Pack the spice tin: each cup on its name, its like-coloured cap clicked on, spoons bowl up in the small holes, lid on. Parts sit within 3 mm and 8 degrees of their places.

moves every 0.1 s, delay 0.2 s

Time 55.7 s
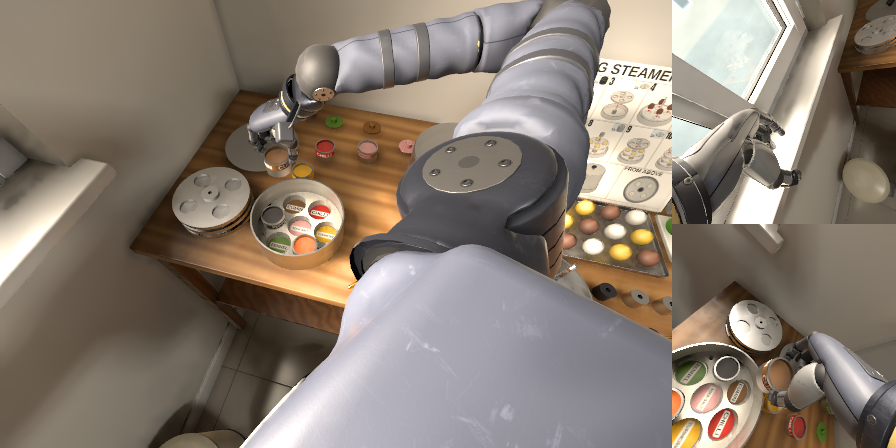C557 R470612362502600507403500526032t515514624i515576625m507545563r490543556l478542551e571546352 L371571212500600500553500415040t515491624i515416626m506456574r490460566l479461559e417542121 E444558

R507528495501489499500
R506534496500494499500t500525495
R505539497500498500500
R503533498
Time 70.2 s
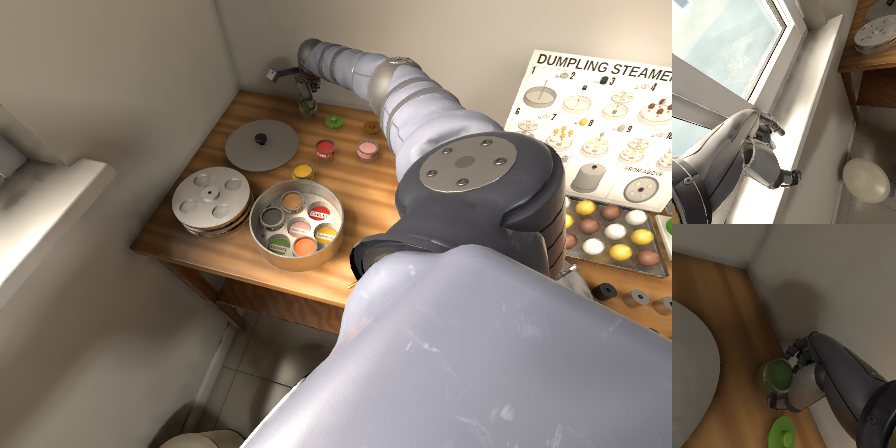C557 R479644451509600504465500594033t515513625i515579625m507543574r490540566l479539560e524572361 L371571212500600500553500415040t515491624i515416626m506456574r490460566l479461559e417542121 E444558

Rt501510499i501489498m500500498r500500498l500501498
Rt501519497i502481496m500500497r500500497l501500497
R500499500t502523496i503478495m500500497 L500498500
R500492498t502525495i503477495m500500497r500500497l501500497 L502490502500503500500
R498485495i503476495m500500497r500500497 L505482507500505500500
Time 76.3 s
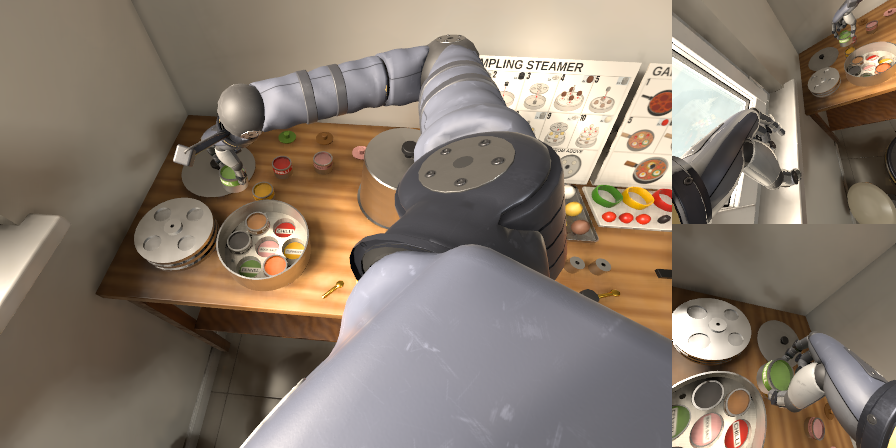C557 R445620356501600502426500567032t515515624i516577626m507545562r490543555l478542550e540566362 L385565232500600500528500404040t515491624i515416626m506456574r490460566l479461559e400549137 E444558

R505528454502495498500
R505529454502495498500t503523496
R505529456502495498500
R505527461502496498500e483522492
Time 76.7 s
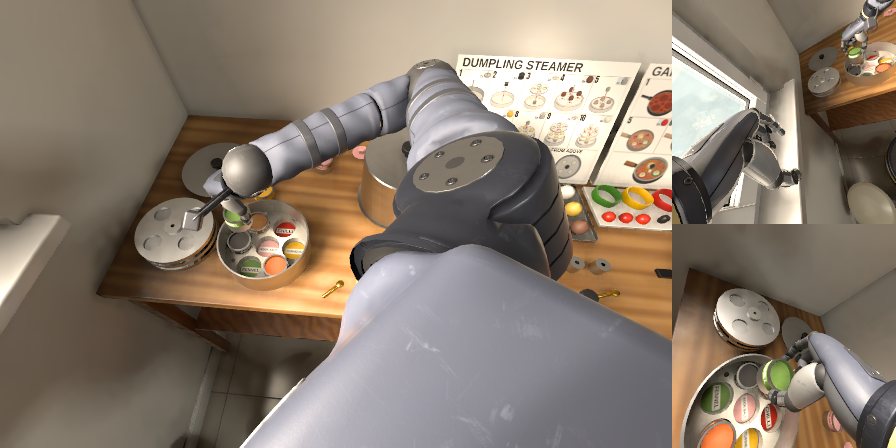C557 R447630339503600505422500562032t515515624i516577626m507545562r490543555l478542550e537573360 L386565232500600500528500404040t515491624i515416626m506456574r490460566l479461559e400549137 E444558

R504524469502496499500
R502521482
R501518494
R500511500
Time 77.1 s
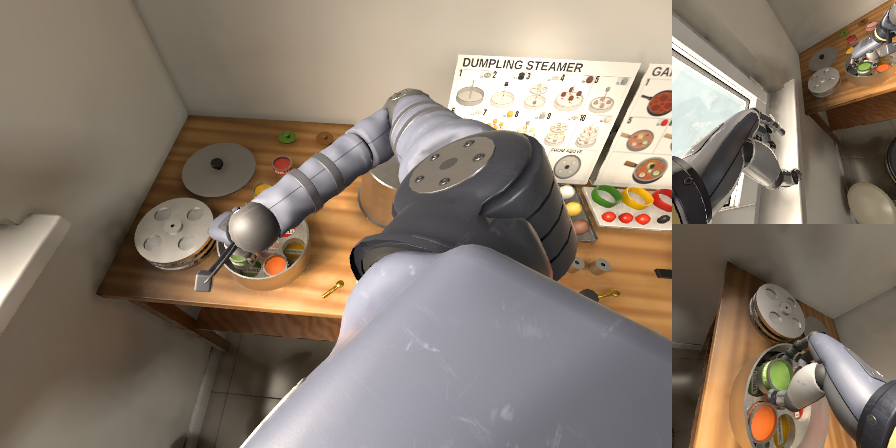C557 R449643323505600508418500557032t516514624i516577626m507545562r490543555l478542550e530584356 L386565233500600500528500404040t515491624i515416626m506456574r490460566l479461559e400549137 E444558

hold
hold
hold
R501503500
R502506500
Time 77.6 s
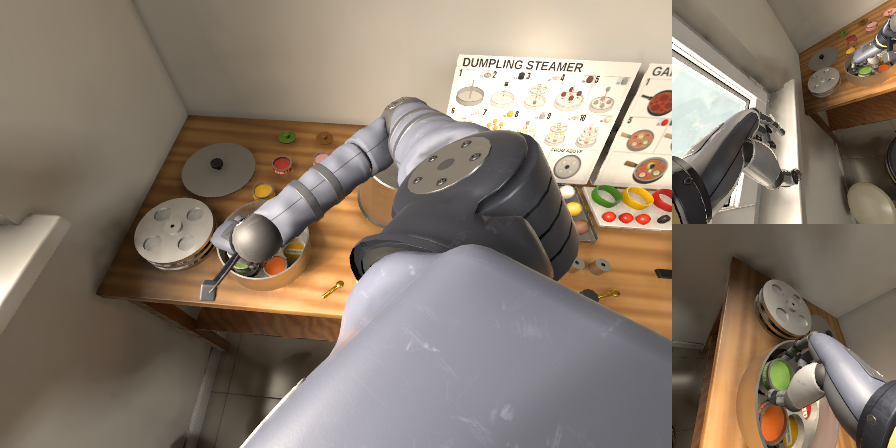C557 R449646323505600508418500557032t516514624i516577626m507545562r490543555l478542550e530586355 L386565232500600500528500404040t515491624i515416626m506456574r490460566l479461559e400549137 E444558

R501510500
R500511500
R500512500
R501512500
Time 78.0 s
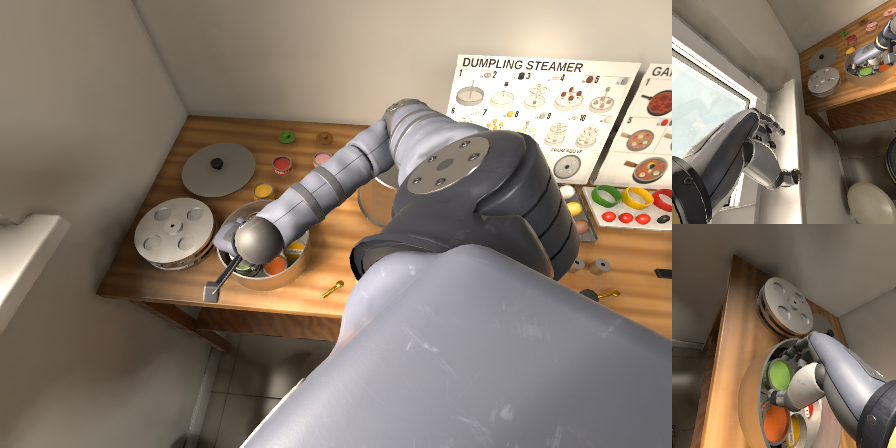C557 R449649323505600508418500557032t516514624i516577626m507545562r490543555l478542550e530587355 L386565232500600500528500404040t515491624i515416626m506456574r490460566l479461559e400549137 E444558

R501507500
R500502500
hold
hold
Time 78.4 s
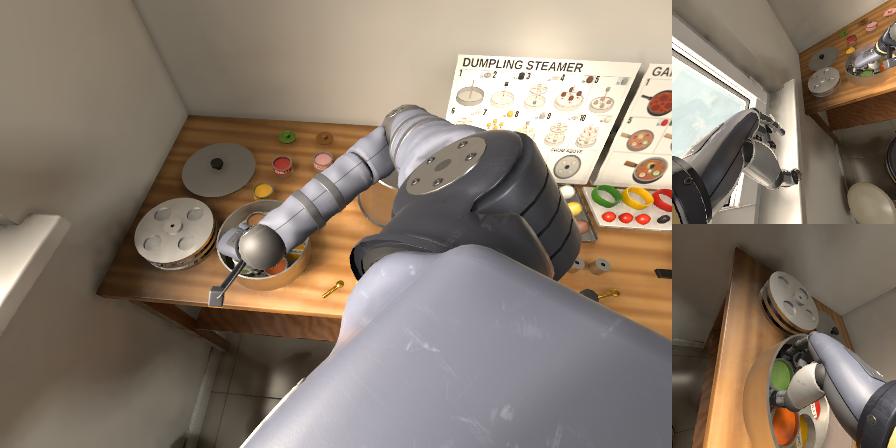C557 R449653323505600508418500557032t516514624i516577626m507545562r490543555l478542550e530588354 L386565233500600500528500404040t515491624i515416626m506456574r490460566l479461559e400549137 E444558

R500500500t500518497i501482496
R500499500t500506499i500494499
R500498500t500499500i500501500
R500494501t500498500i500502500
R500483502t500497500i500503500
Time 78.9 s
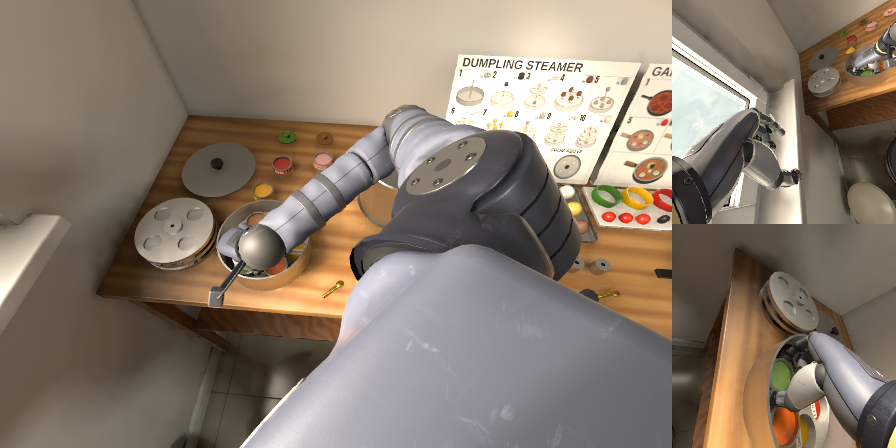C557 R449652323505600508418500557033t516513624i516578625m507545562r490543555l478542550e530588354 L386565232500600500528500404040t515491624i515416626m506456574r490460566l479461559e400549137 E444558

R500472506500501500500t500499500i500501500e500486508
R501469519500502499500t500495500i500506500m500499502r500499502l500499501
R502471533500502499500t500494500i500507500m500499507r500498504l500499503
R503479544500502500500t499495500m500498508r500497505l501498506
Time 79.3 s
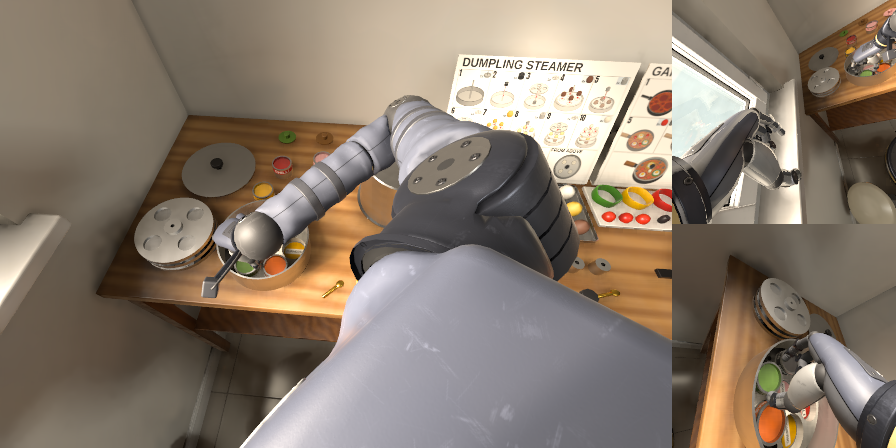C557 R449642327506600508419500558037t516511624i516581626m507545563r490543556l478542551e531582357 L386565233500600500528500404040t515491624i515416626m506456574r490460566l479461559e400549137 E444558

R503488550500502500500t499498500m500499507r500498506l501499504
R503495552500502500500i499501500m500500505r500499504
R503498553500503500500m500500504l501498503
R503501552r500500502
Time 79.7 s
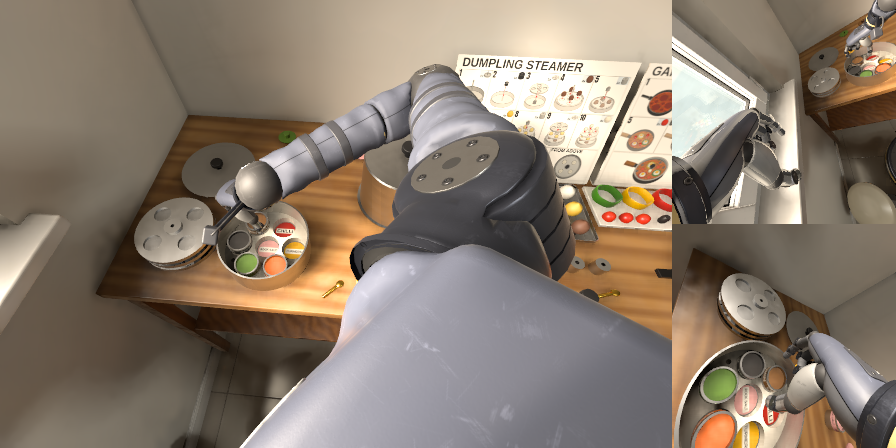C557 R450636347506600508420500561044t515506624i516587626m507543571r490540562l478540556e541572360 L385565232500600500528500404040t515491624i515416626m506456574r490460566l479461559e399549137 E444558

R502503551500502501500r500500502e510488501
R502508547500502501500r500500502l500500502e505491501
R503512540501502500500r500500502
R502516524501502500500
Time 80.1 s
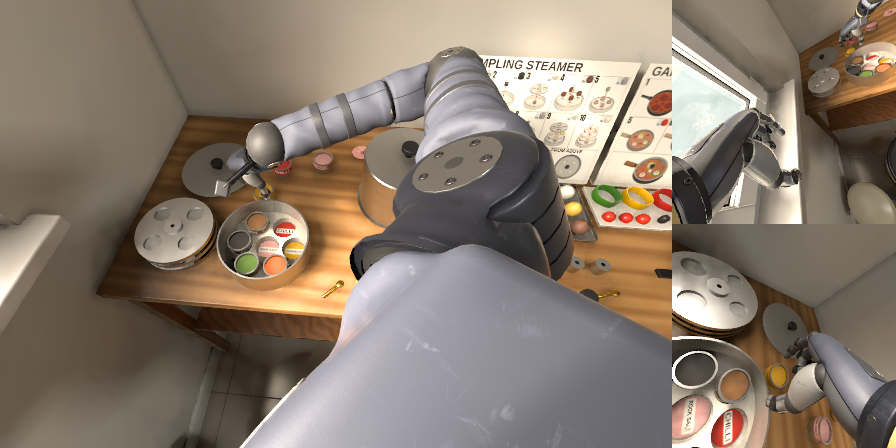C557 R452638369506600507423500563044t515506624i515587626m507543574r490540565l479538558e545567361 L386565233500600500528500404040t515491624i515416626m506456574r490460566l479461559e400549137 E444558

R500517509
R500511501
hold
hold
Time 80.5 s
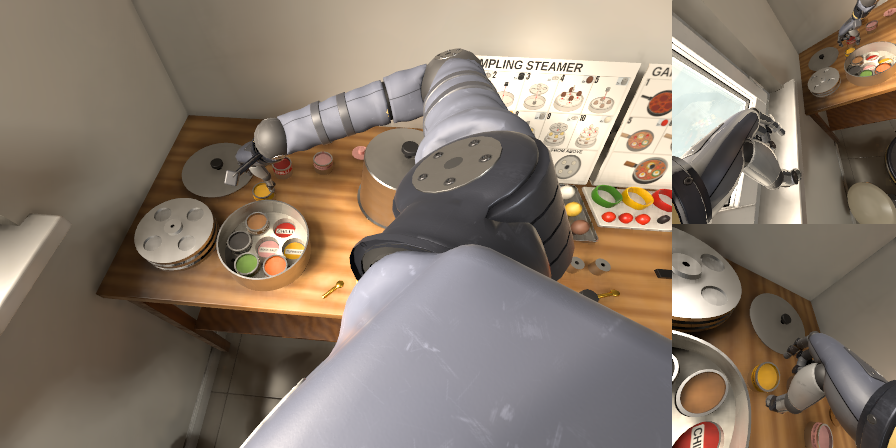C557 R452644376506600507424500565044t515506624i515587626m507543574r490540566l479539560e545569360 L386565232500600500528500404040t515491624i515416626m506456574r490460566l479461559e400549137 E444558

hold
R500506500
R499513500
R498517500
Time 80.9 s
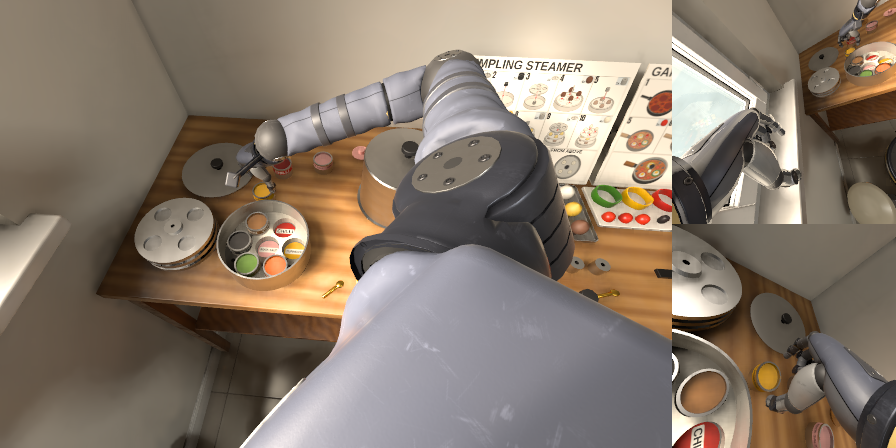C557 R452645376506600508424500565044t515506624i515587626m507543574r490540566l479539560e544570360 L385565232500600500528500404040t515491624i515416626m506456574r490460566l479461559e400549137 E444558

R499517500
R500515500
R500512500t500504500i500496500
R500507500t500511500i500489500
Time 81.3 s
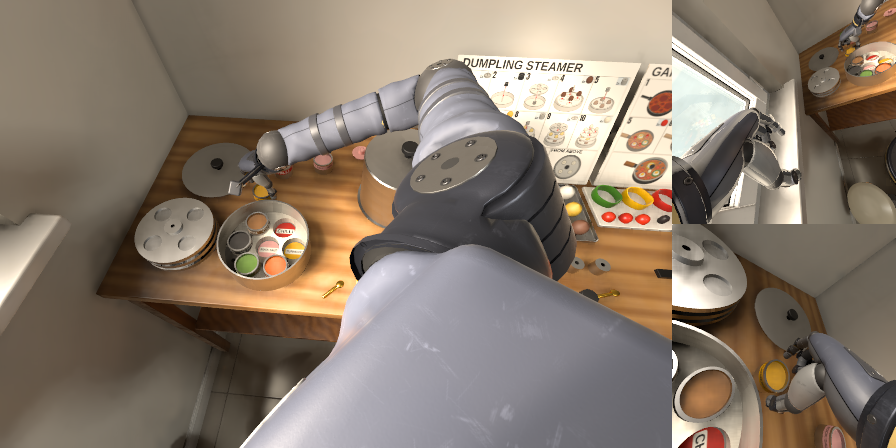C557 R452652376506600507424500565044t515506624i515587626m507543574r490540566l479539560e543573359 L386565232500600500528500404040t515491624i515416626m506456574r490460566l479461559e400549137 E444558

R500503500t500511500i500489500
R500501500t500510500i500488500
Rt500501500i501497500
Rt501510499i502488498m500500498r500501498l500501498
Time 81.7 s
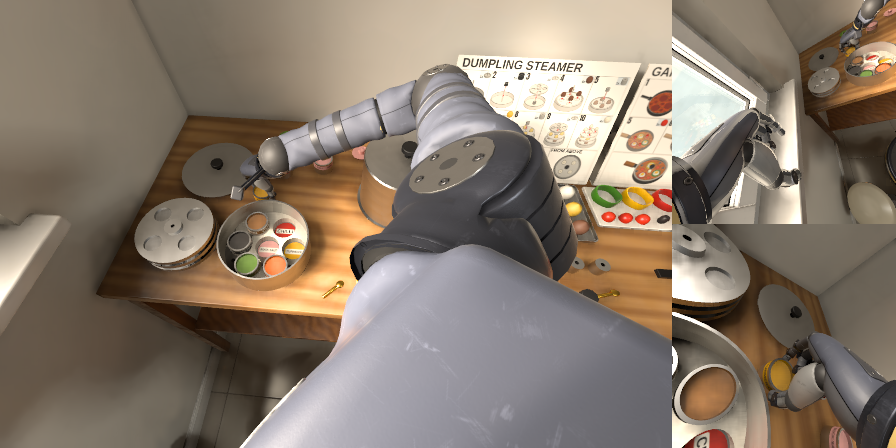C557 R452654376506600508424500565032t515514625i514579626m507543574r490540566l479539560e542574359 L386565233500600500528500404040t515491624i515416626m506456574r490460566l479461559e400549137 E444558

Rt502519497i503481496m500500497r500500497l501500497
R501499500t502523496i503478495m500500497
R501490500500502500500t502525495i502476495m500500497r500500497l501501497
R500478499500504500500m500500497r500500497l501500497
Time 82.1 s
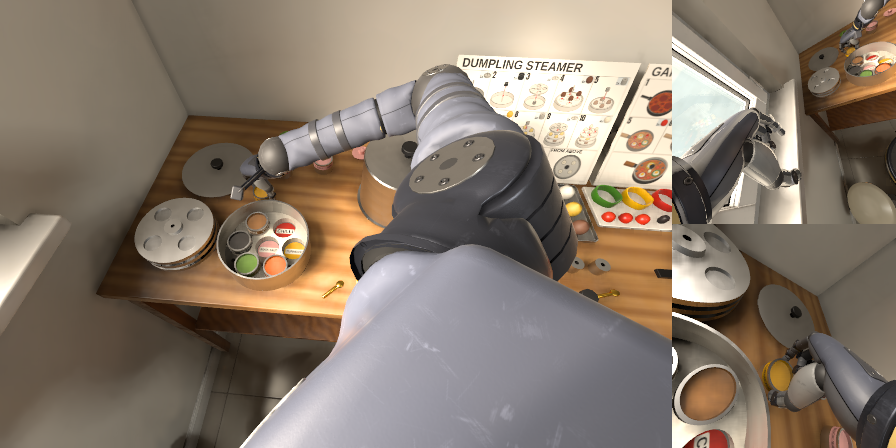C557 R452654376506600508424500565031t515514625i516577625m507543571r490540563l479539557e542574359 L386565232500600500528500404040t515491624i515416626m506456574r490460566l479461559e400549137 E444558

R501463496500509500500m500500497
R505454491500514500500m500500497r500500497l500500498e504485504
R510454481500516500500e504485504
R515460472500517500500m500500497r500501497l500501498
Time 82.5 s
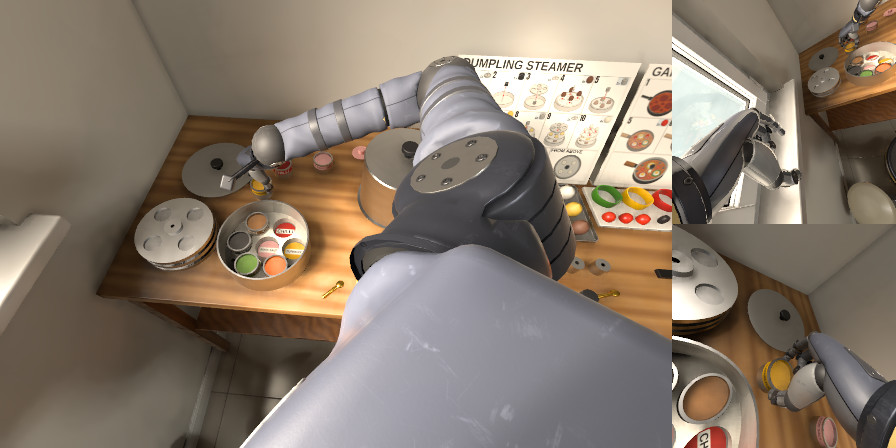C557 R453640374507600507433500574030t515515624i515577625m507543568r490540560l479539554e544569360 L386565232500600500528500404040t515491624i515416626m506456574r490460566l479461559e400549137 E444558

R520471463500517499500
R524482458500517499500
R526494454499517499500m500501498r499501498l500501499
R526503453499517500500
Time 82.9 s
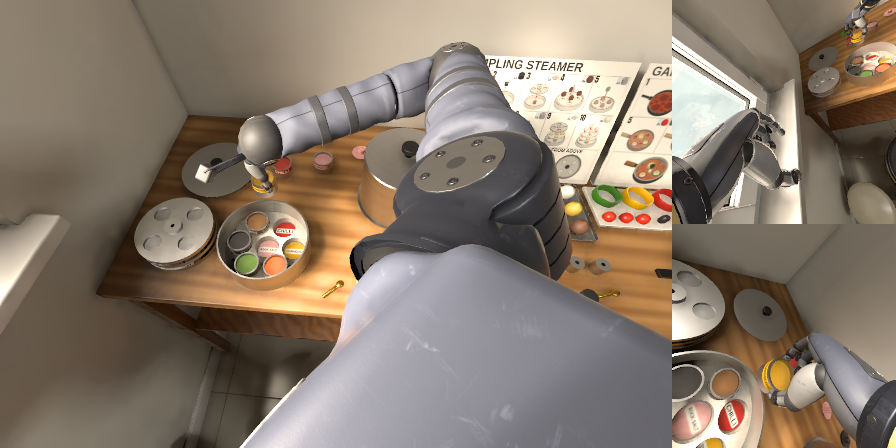C557 R461627359508600505453499588030t516515624i515577625m507543565r491541558l479540552e545567361 L386565233500600500528500404040t515491624i515416626m506456574r490460566l479461559e400549137 E444558

R525513455500517499500
R522522459500517499500e482527494
R516531470500516499500t501523495m500501499r500502499l500501499e484527492
R510537482500514499500e488526490
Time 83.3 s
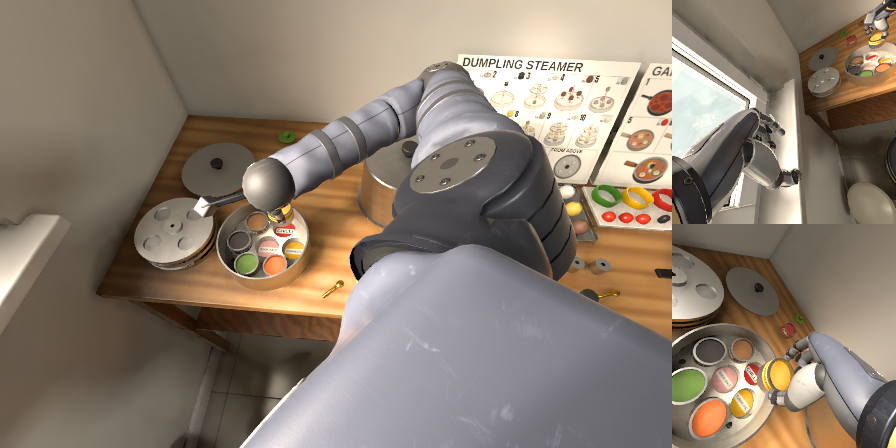C557 R471631340509600503477499597031t516515624i515577625m507544564r490541556l479541551e540576359 L385565233500600500528500404040t515491624i515416626m506456574r490460566l479461559e400549137 E444558

R505532491499509499500
R502523497
R500512500500501500500
hold
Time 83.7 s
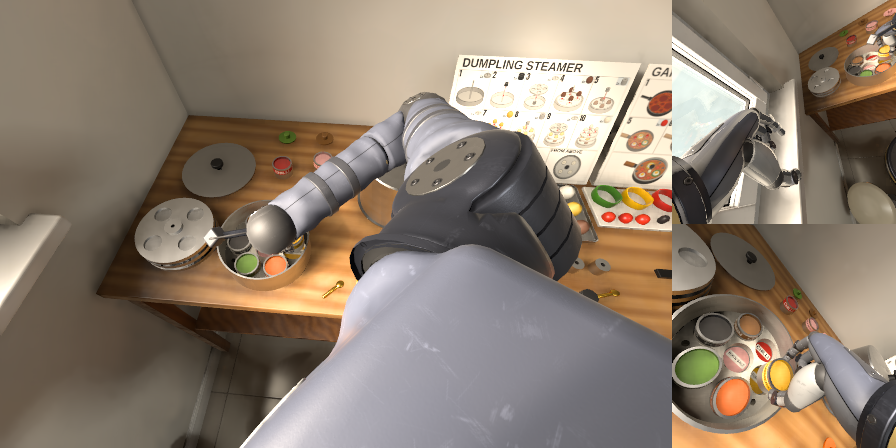C557 R474645335510599501490500600031t515515624i515577625m507545563r490543556l478542551e537584355 L386565232500600500528500404040t515491624i515416626m506456574r490460566l479461559e400549137 E444558

hold
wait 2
R501503499
R501506499
R500509499
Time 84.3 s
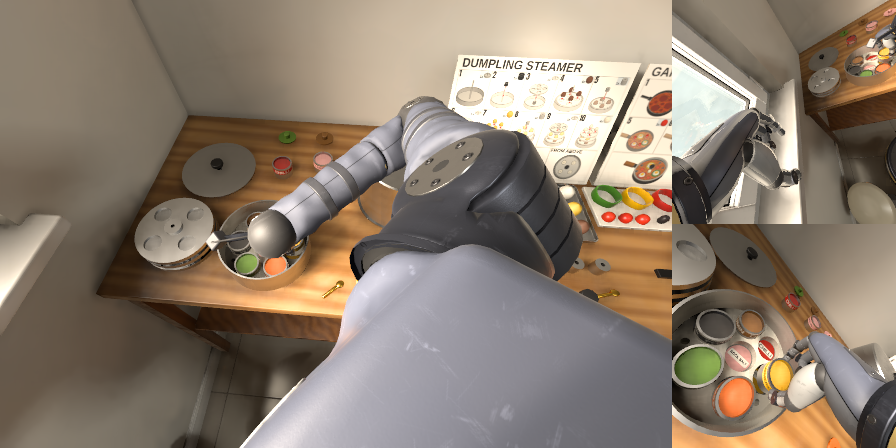C557 R474646335510599501491500600031t515515624i515577625m507545563r490543556l478542551e537585355 L386565232500600500528500404040t515491624i515416626m506456574r490460566l479461559e400549137 E444558

R500511499
R501513500
R500512500
R500507500
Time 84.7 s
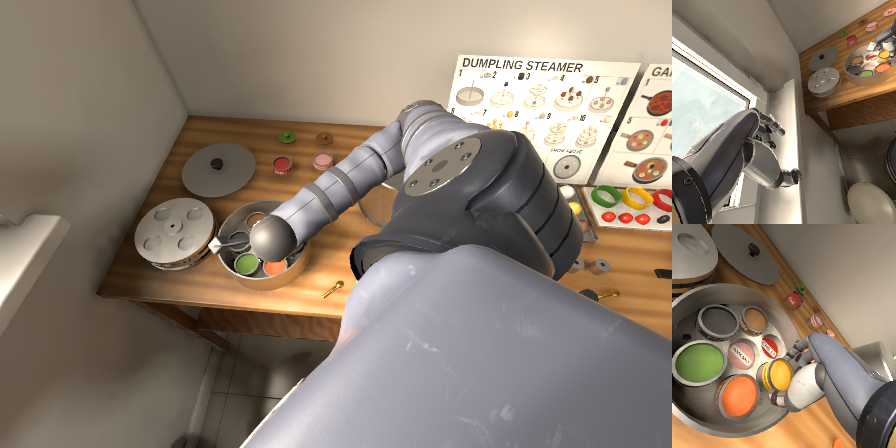C557 R474650335510599501491500600031t515515624i515577625m507545563r490543556l478542551e537587354 L386565232500600500528500404040t515491624i515416626m506456574r490460566l479461559e400549137 E444558

hold
hold
Rt500518497i502481496
R500499500t500506499i501494499
